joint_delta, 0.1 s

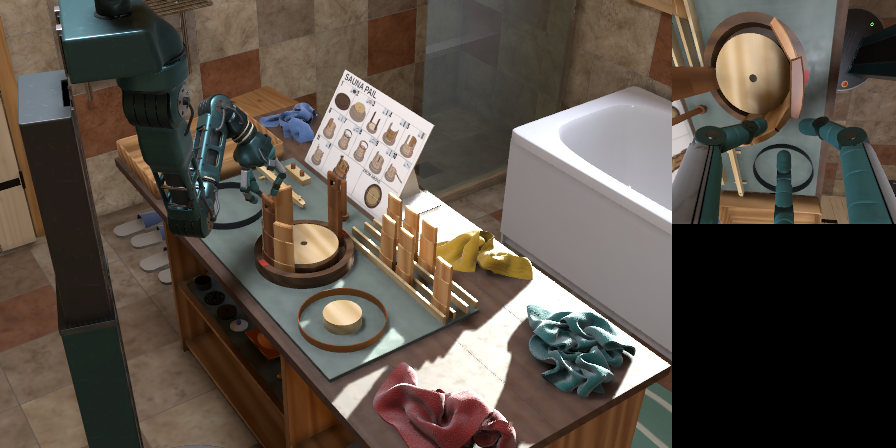R joints -63 11 119 -46 -110 -126, 315 267 1049, 8 0 -100, -96 26 -8, 43, tips 0 -31 153, 25 14 152, -25 15 152. Torso joints 825. Base. Camera -20 -1516 2184, 23 79 -56, 96 -29 -1

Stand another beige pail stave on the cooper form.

R506544480467478528505t500499500i503502500m498501500 B500500500
